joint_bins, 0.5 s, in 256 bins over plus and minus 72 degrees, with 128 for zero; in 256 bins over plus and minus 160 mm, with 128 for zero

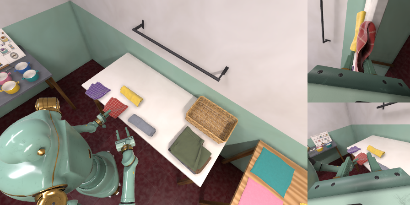R joints 60 40 -77 114 -69 27 -63, 384 47 344, 0 98 -21, 100 0 1, 48. L joints -19 0 11 69 13 52 -119, 317 399 9, 87 49 -1, -1 0 -100, 27. Torso joints 427. Base. Camera 406 -326 1288, 23 46 -86, 94 -35 6

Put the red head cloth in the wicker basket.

128 128 128 128 128 128 128 112 128 128 128 129 128 127 128 30 128 128 128 128
